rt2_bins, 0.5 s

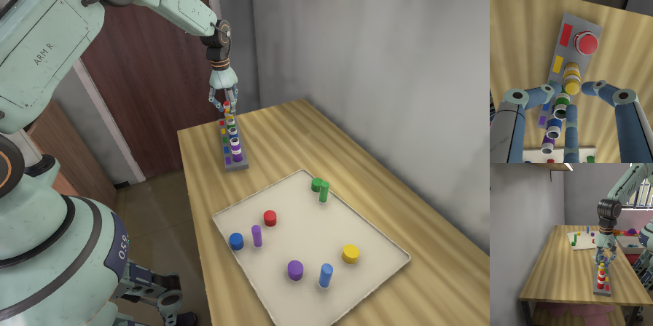R 469 409 121, 0 1 -100, 94 -35 0, 33, tips 0 -24 146, 21 12 146, -21 12 146. Base. Camera 328 -394 551, 16 74 -66, 95 -30 -11

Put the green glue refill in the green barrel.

0 154 45 132 128 128 128 195 128 128 128 128 128 128 128 128 128 128 128 128
